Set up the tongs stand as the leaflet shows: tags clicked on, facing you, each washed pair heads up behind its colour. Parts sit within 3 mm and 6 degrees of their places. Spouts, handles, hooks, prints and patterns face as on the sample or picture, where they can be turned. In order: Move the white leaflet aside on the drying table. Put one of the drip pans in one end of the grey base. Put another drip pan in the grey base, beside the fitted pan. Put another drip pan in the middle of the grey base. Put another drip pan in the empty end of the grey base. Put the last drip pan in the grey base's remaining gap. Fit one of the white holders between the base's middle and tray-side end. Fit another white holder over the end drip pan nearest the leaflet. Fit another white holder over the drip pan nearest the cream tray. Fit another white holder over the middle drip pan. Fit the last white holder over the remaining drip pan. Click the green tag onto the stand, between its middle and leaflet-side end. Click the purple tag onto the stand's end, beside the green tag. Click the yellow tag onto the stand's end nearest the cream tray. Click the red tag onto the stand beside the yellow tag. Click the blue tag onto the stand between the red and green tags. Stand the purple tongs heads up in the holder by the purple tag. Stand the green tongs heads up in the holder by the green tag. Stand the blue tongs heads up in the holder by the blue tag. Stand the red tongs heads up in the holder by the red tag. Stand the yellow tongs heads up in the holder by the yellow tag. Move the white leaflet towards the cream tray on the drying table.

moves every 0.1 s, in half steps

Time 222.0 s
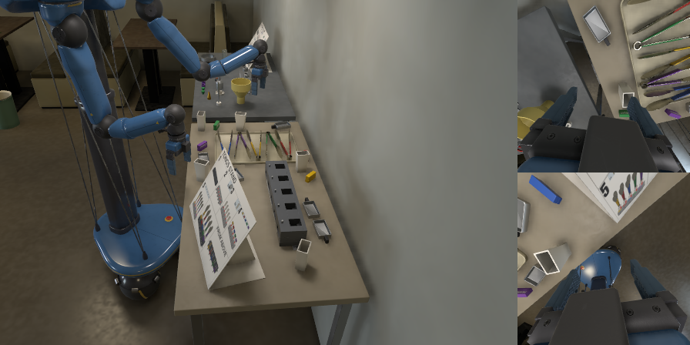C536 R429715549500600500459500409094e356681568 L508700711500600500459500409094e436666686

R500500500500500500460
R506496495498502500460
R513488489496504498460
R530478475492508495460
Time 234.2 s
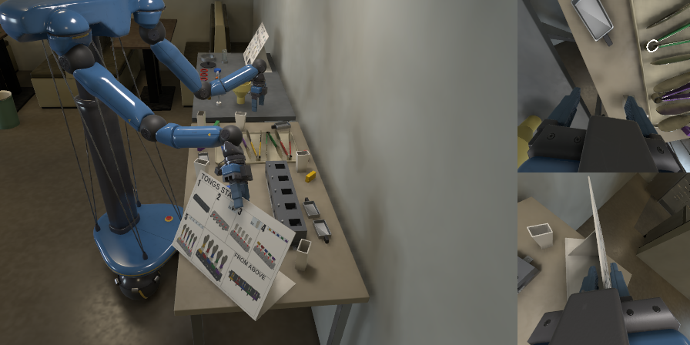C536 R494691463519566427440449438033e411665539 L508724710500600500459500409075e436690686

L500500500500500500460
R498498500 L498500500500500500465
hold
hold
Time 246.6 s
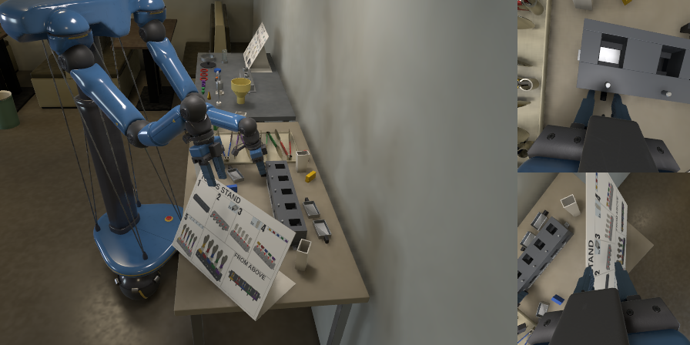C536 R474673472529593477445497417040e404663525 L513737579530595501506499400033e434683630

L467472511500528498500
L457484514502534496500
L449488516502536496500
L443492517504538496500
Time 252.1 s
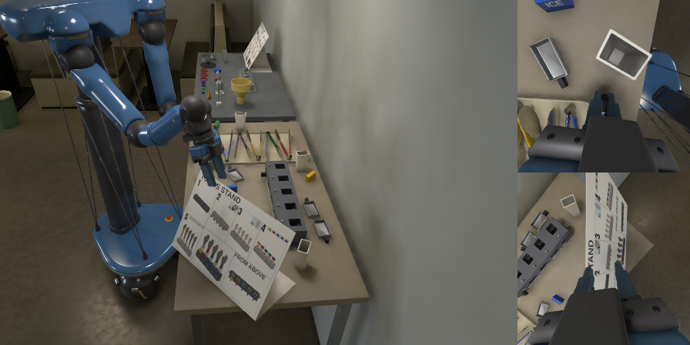C536 R474673472529593477445497417040e404663525 L450732595505599488401506508011e398705657

L512460471491532491500
L509462469491534491500
L507464467491534491500
L505466465493534493500
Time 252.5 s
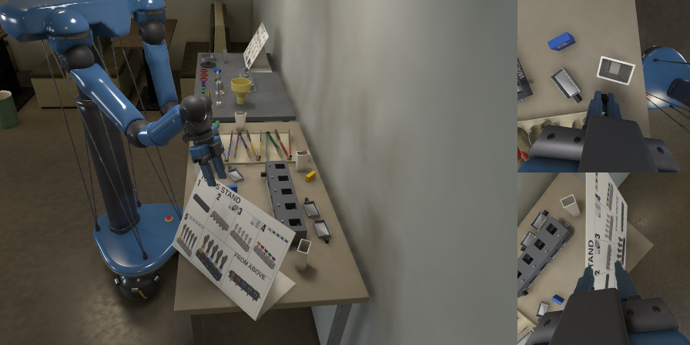C536 R474673472529593477445497417040e404663525 L452724588508598479407514533011e401704653

L503468462493534493500
L499470460495532490500
L496474458495532490500
L492478457495534492500
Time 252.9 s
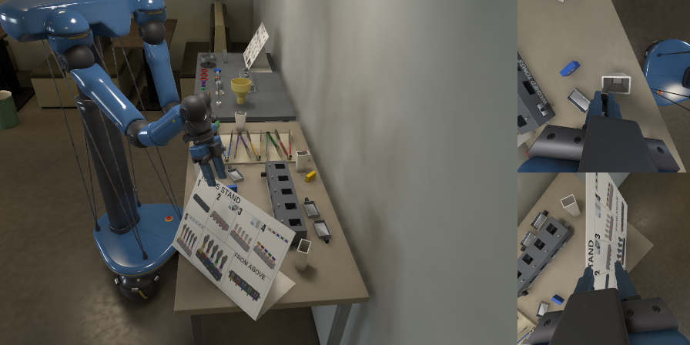C536 R474673472529593477445497417040e404663525 L452718578508596474419522555011e404702648

L488480455497534492500
L486482455499534492500
L484484455499534492500
L480488454499534492500
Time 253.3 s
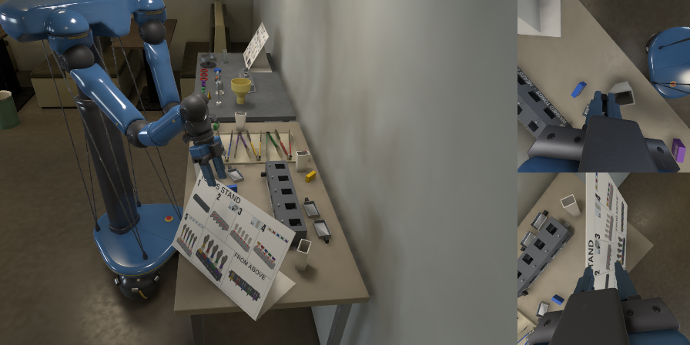C536 R474673472529593477445497417040e404663525 L449715568506595471438527574011e406700642

L476492452499536494500
L472496452501536494500
L468496453501534494500
L464500453503534494500
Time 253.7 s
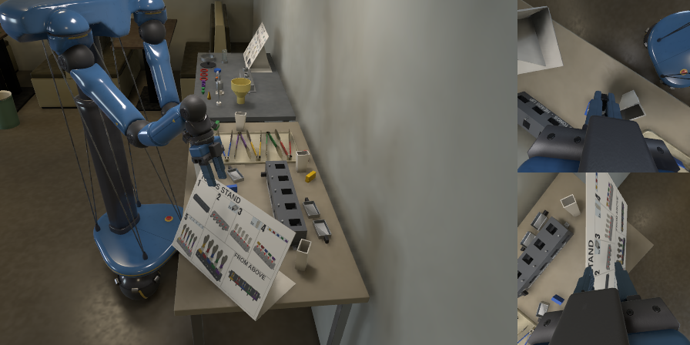C536 R474673472529593477445497417040e404663525 L442714557503596471462528588011e406698635

L462504455503534494500
L460506457504534496500
L458508459506532495500
L461508463506528495500
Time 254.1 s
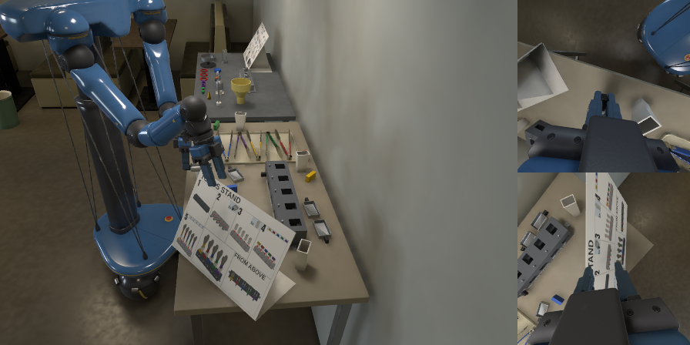C536 R474673472529593477445497417040e404663525 L433716548499597475487525596011e405695629

L466508473504524498500
L474506482502518500500
L483504489502510500500
L492502495502506500500
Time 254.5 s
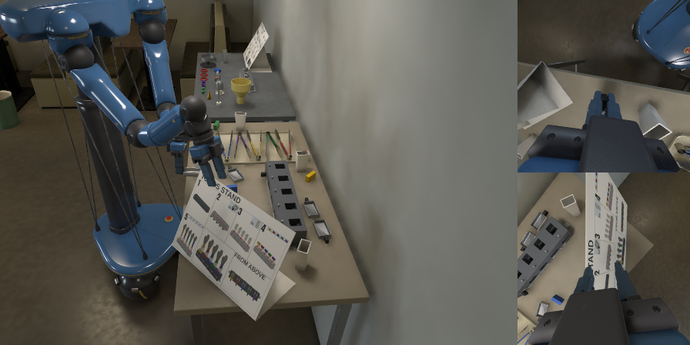C536 R474673472529593477445497417040e404663525 L428717544497597477498523597011e404693625

hold
hold
hold
B502498503
L500500500500500498500 B506496508
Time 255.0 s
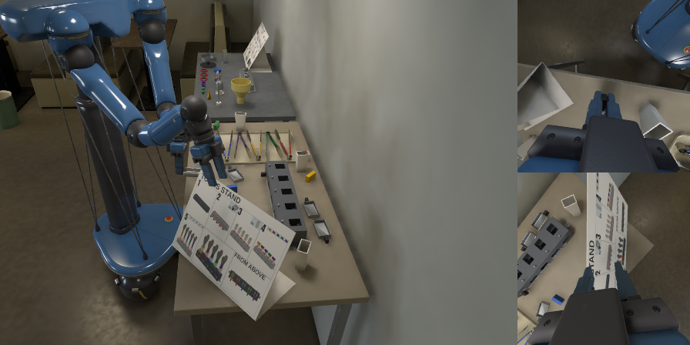C536 R475673472529593477446497416040e405663525 L429717544497597477498523597011e404693625

B511493514
B515490520
B519486525
B523484530
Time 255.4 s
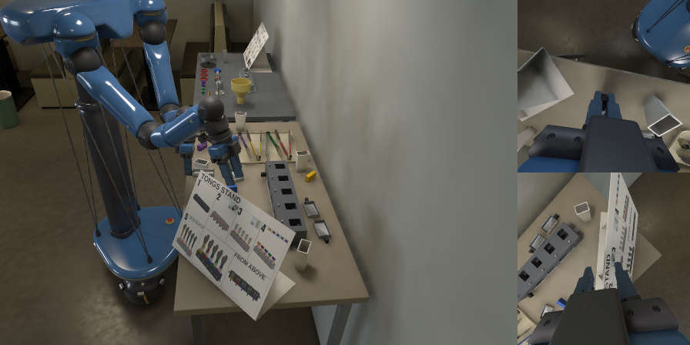C536 R490673474531593479451497413040e415663522 L439717542499597477492523597011e408693622

B526483534
B528481537
B530480540
B532479542
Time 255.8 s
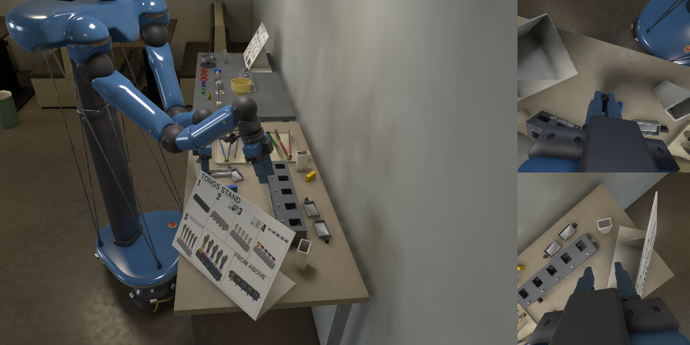C536 R516673479533593483462497408040e434663518 L457717540502597477480523595011e416693616

B534478544
B534478544
B534478544
L500498502 B533479543
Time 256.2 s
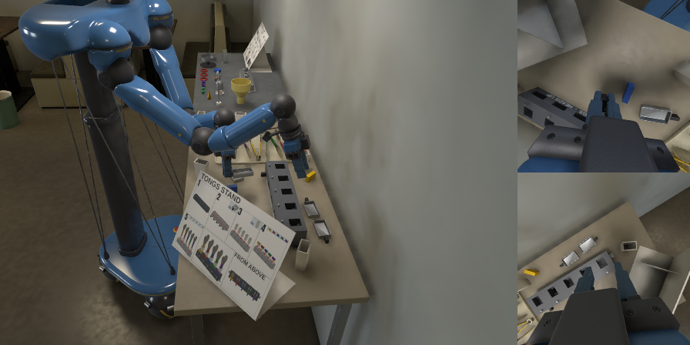C536 R546673488535593488475497403040e459663516 L479718541505597478468523592011e428693611

B531479541
B529481538
B526482535
B523484532
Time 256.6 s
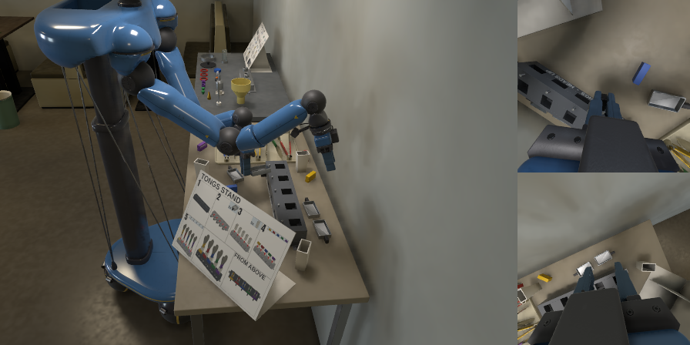C536 R569673500536593492486497401040e480663517 L497718545507597478457523587011e438693608

B520486527
B517489522
B513491517
B508494511
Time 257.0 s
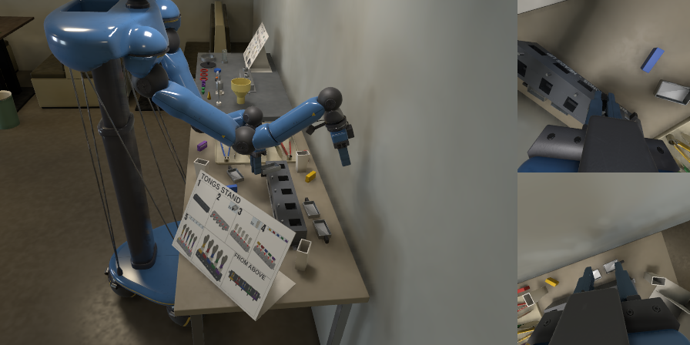C536 R581673507536593494493497400040e493663519 L506718548508597479452523585011e444693607

B503497505
hold
hold
hold
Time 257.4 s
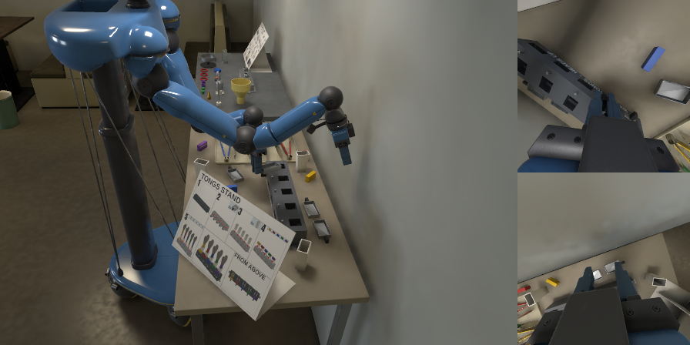C536 R581673508537593494493497400040e494663519 L506717548509597479451523584011e445693606

hold
hold
hold
hold
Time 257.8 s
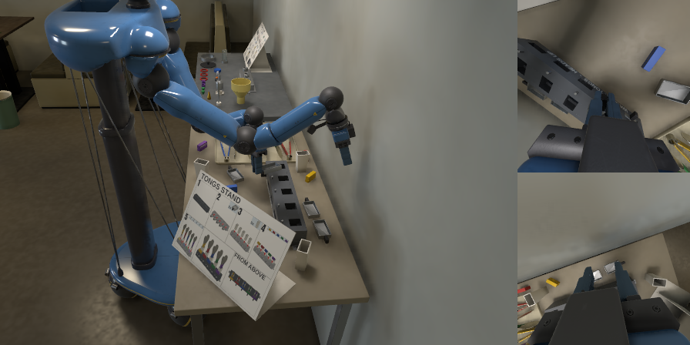C536 R582673508537593494493497400040e494663519 L506718548509597479451523584011e445693606

hold
hold
E488506
E464519
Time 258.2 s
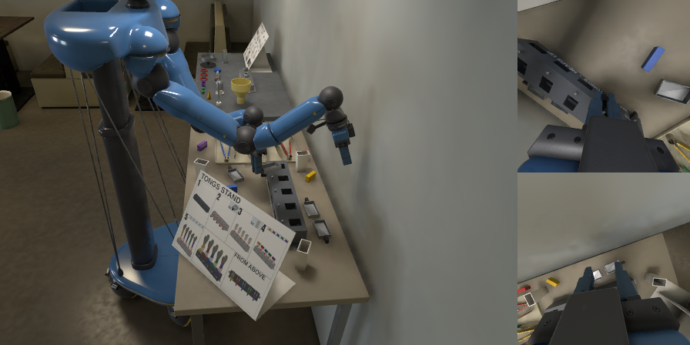C536 R582673508537593494493497400040e494663519 L506717548509597479451523584011e445693606

E439532
E430537
E444530
hold
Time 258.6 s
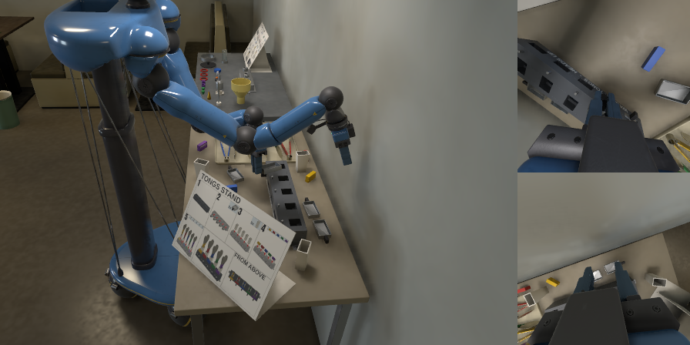C536 R582673508537593494493497400040e494663519 L506717548509597479451523584011e445693606

hold
hold
hold
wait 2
L498498500
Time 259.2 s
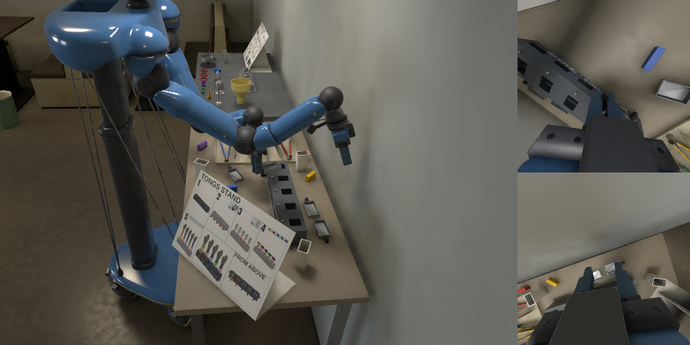C536 R582673508537593494493497400040e494663519 L506717548509597479451523584011e445693606

L490500499500504500500
L478502500498508498500
L458510497498514498500
L440522496498520500500
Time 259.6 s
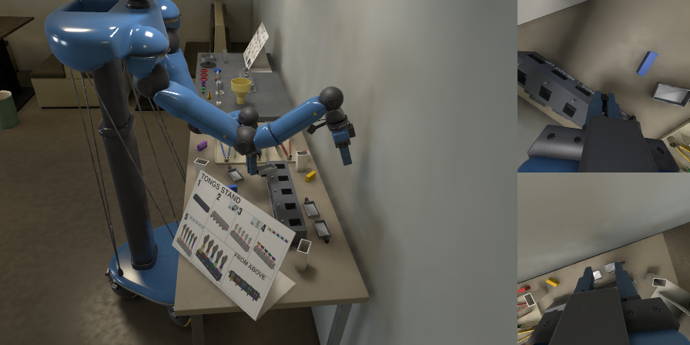C536 R582673508537593494493497400040e494663519 L500719547508597477459524588011e441695608

L438538497503524506500
L445552504509526511500
L464556512514524516500
L482554518518520516500
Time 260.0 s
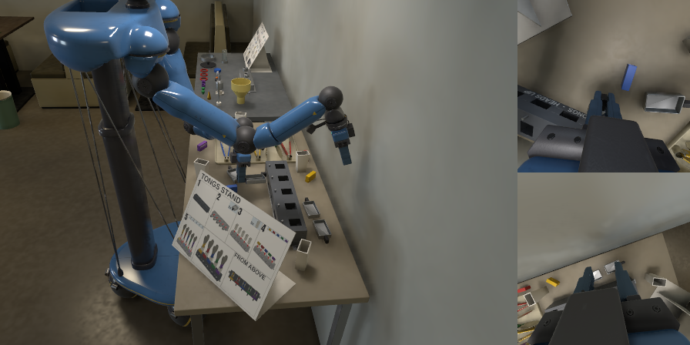C536 R581673508537593494493497400040e494663519 L489731549495599485474514596011e436698610

L496546518518516516500
L502536518517512514500
L508524515511510509500
L511518513507506507500
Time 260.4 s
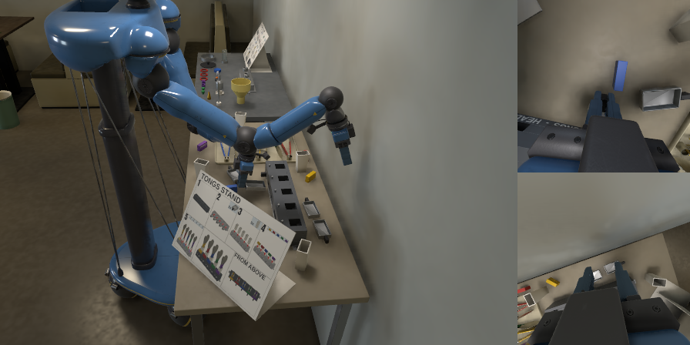C536 R582673508537593494493497400040e494663519 L490739552484599496482501598011e440695607

L511510507
L508504503502500500500
L504500500
hold
hold
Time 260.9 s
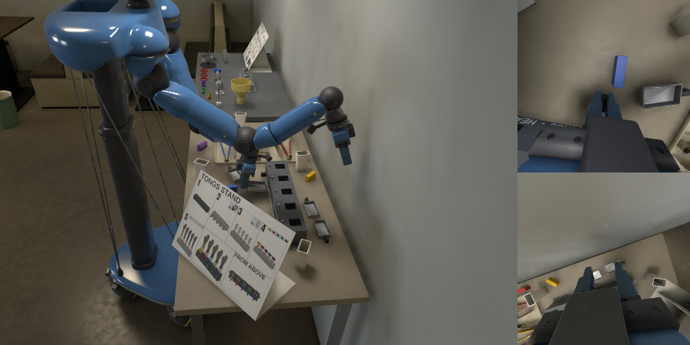C536 R582673508537593494493497400040e494663519 L492740553483599498483499598011e442694606

hold
L500498500
L502498500
L506496501500500498500
L508496501
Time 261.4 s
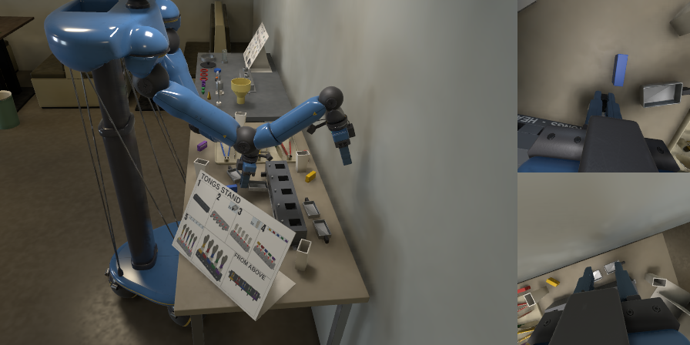C536 R582673508537593494493497400040e494663519 L493739553484599498483499598011e442694606

L508498499
L506498499
L506494497
L506494497500502498500
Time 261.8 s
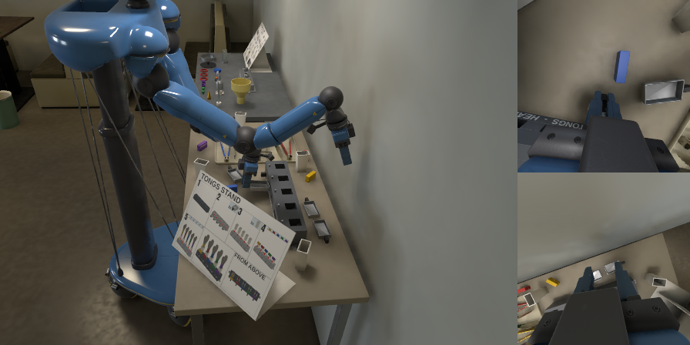C536 R582673508537593494493497400040e494663519 L494739553484599498483499598011e444693606

L506500501498504496500
L506502505499506492500
L507504507501508490500
L507504507501508490500
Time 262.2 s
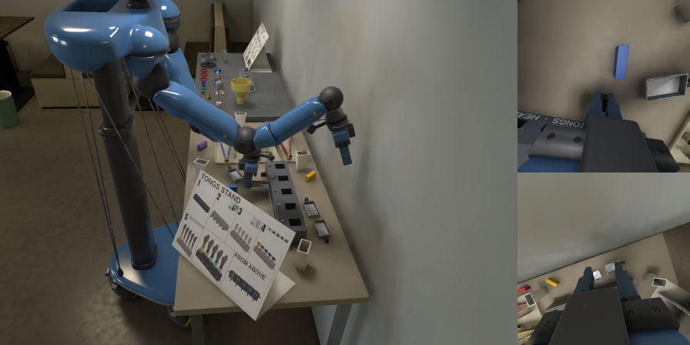C536 R582673508537593494493497400040e494663519 L496740554488599499487500599011e443694606

hold
hold
hold
L504502502501502494500
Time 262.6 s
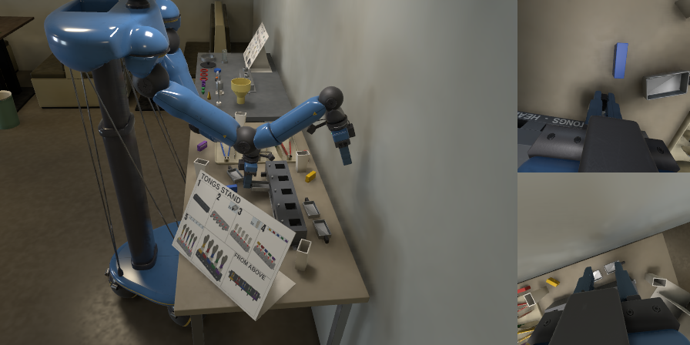C536 R582673508537593494493497400040e494663519 L496740554490599499488500599011e442694607

L511508505501504490500
L517508506501504490500
L522508504501502492500
L534506504501500492500
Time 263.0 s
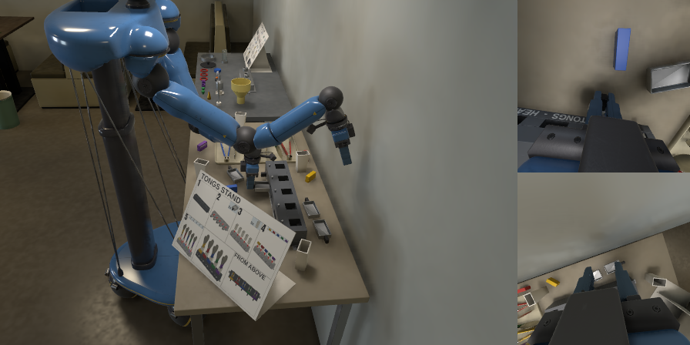C536 R582673508537593494493497400040e494663519 L500742555496600500491500600011e442695607

L544504505501500492500
L550502505501500494500
L550502505
L542500505
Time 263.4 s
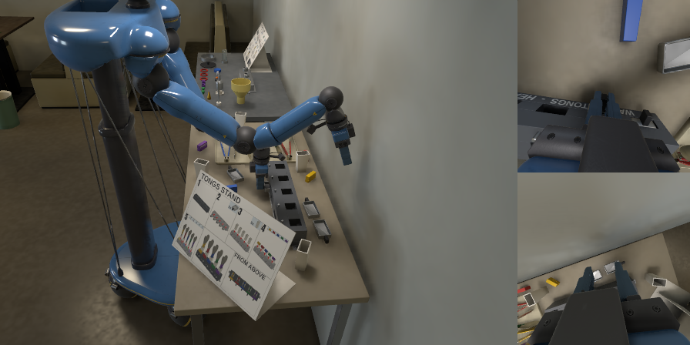C536 R582673508537593494493497400040e494663519 L511743556500600500490500600011e448691605

L534498504500500498500
L524498503
L514498502
hold
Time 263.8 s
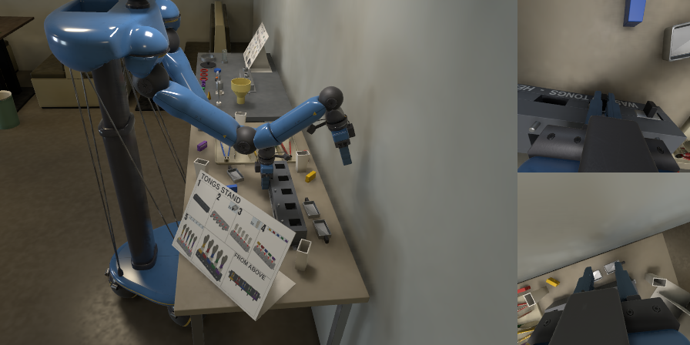C536 R581673508537593494493497400040e494663519 L515743557500600500490500600011e451689604

L504498500
hold
hold
R502500500500500500493 L504500500498500498522
hold
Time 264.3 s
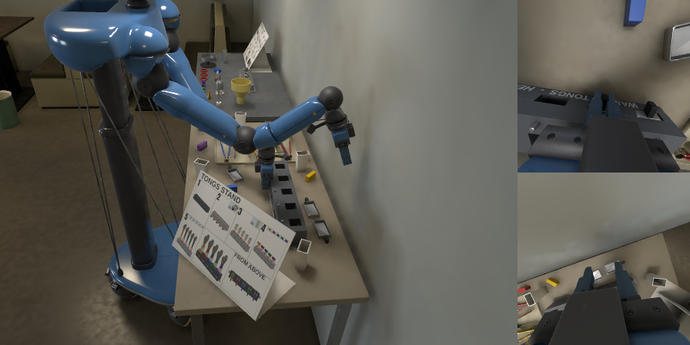C536 R581673508537593494493497400039e494663519 L515743557500600499490501600011e451689604

R500500500
hold
hold
hold
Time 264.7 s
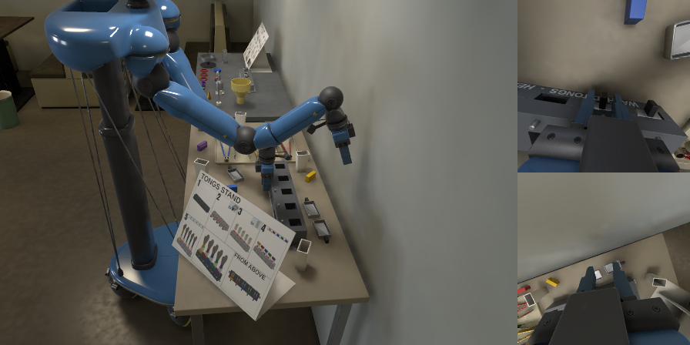C536 R582673508537593494493497400033e494663519 L516743557501600499490501600033e451689604

hold
hold
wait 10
R498504504500502500500
R493514511502506502500
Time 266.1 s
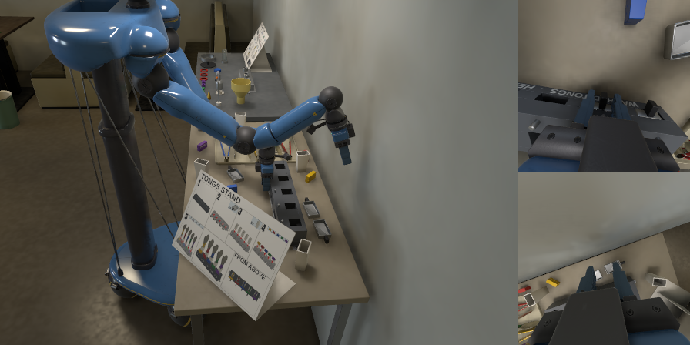C536 R581673508537593494493497400033e494664520 L516743557501600499490501600033e451689604

R487534523504514502500 L498494500
R480554536504522504500 L498484500
R475570548506530505500 L496470504
R470580553506534505500 L491454509498500496500
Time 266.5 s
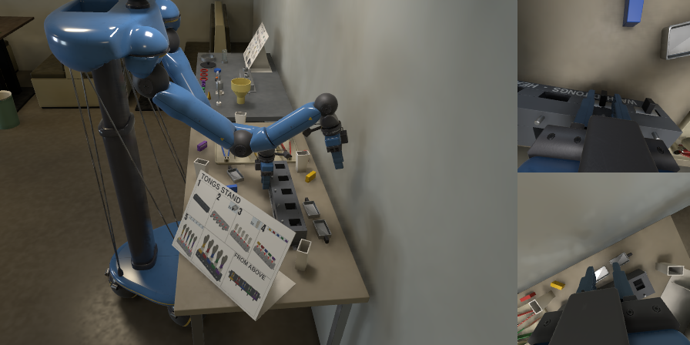C536 R577685515533594492477500403033e490671525 L516740557501600499490501600033e451689605

R468584555506534505500 L488440521495500487500
R468582553504536504500 L486428539488500479500
R468580551504536504500 L484424555485498474500
R471576549504536504500 L487422561485498470500
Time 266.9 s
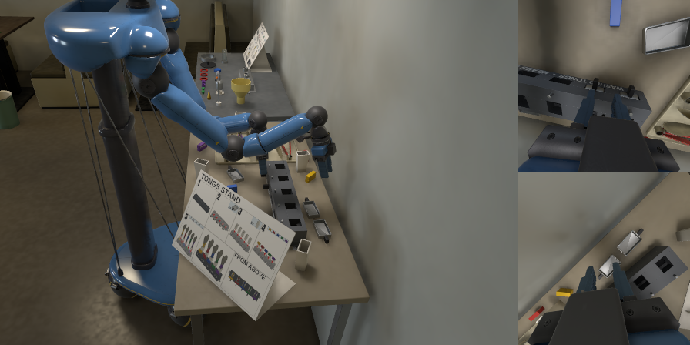C536 R571704527526596487451501413033e482680532 L513724565516598491491510599033e443696612

R473572543502536504500 L495420562485498470500
R476568538502536502500 L501420561487498470500
R478562534502538502500 L508424559489498471500
R481554528500538502500 L512428558489498473500
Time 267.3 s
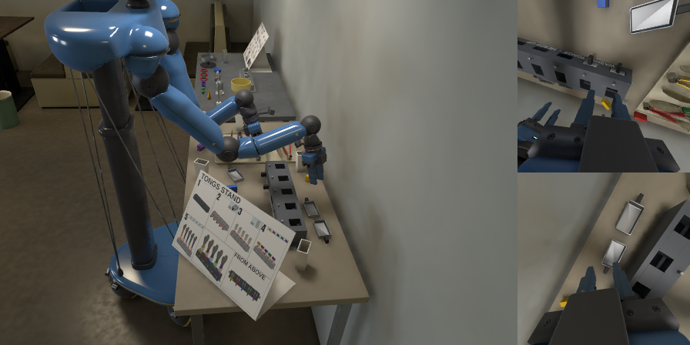C536 R565719536519596481428501430033e477684537 L512707578538591482493522597033e435701621

R483548524500536502500 L516436554490498479500
R486544521498536500500 L517448544494498483500
R488540517498536500500 L515462532497498490500
R488536515498536500500 L508476519499498494500
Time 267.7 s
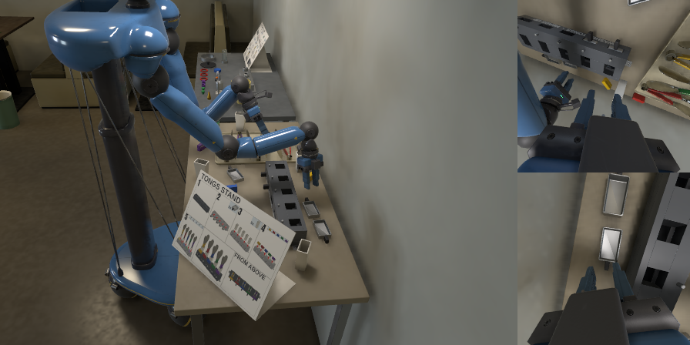C536 R562729541512596475412499453033e477684540 L516695588550584477495529596033e435702624

R489532513498536500500 L503486508
R489532509498534500500
R493530507498526498500
R495528506498518498500
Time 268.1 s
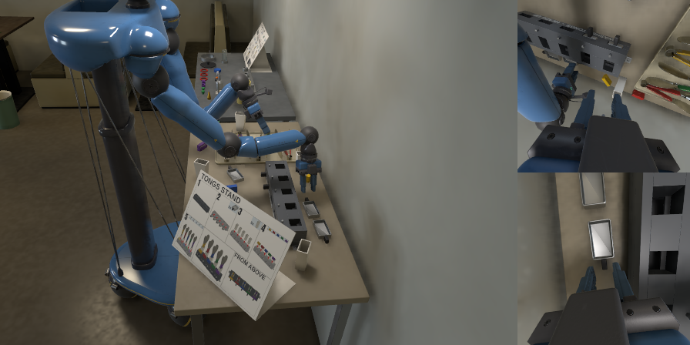C536 R560737543506596471403499477033e478682543 L516693589551583477495529596033e435702625

R498524504500510500500
R500516502500504500500
R500508500
hold
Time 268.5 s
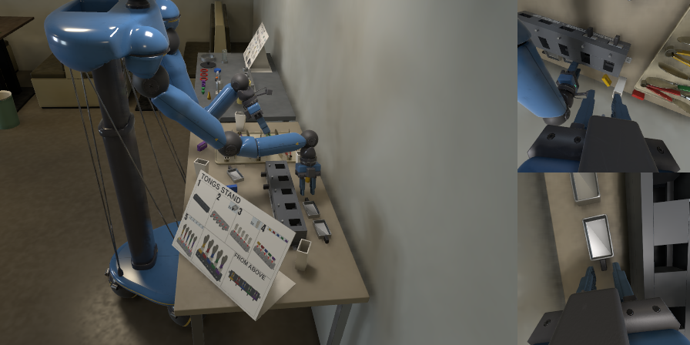C536 R560741543505595471402500482033e478682543 L516694589551583478495529596033e435702625

hold
R498500500
hold
R500502498
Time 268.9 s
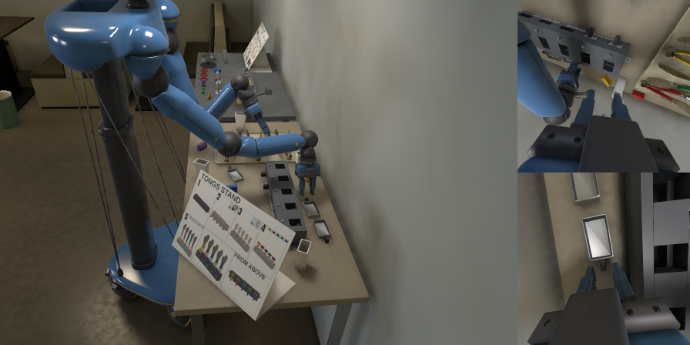C536 R559741543505595471402500481033e478682543 L516694589551583478495529596033e435702625

R502508498
R502516498
R500524498
R500526498
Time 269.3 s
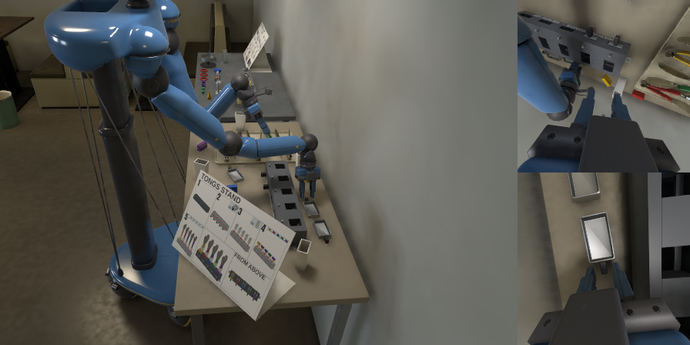C536 R560745543505595471402499481033e479681543 L516694589551583478495529596033e435702625

R500522498
R500516500
R500510500
R500504500
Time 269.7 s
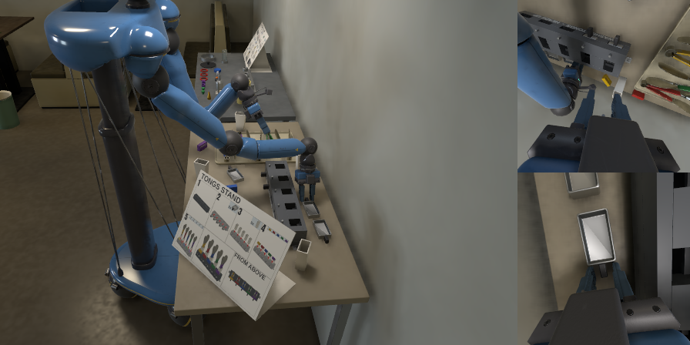C536 R560749543505595471402500481033e479681543 L516694589551583478495529596033e435702625

R500502500
hold
hold
R500498500502500498467
hold
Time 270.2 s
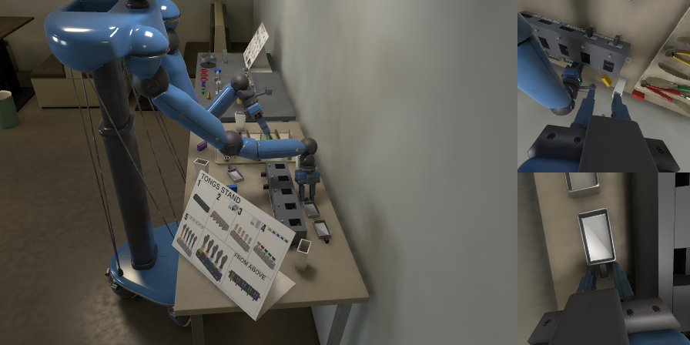C536 R560749543506596471402500481033e479681543 L516694589551583478495529596033e435702625

R498500500500500500500
hold
hold
hold
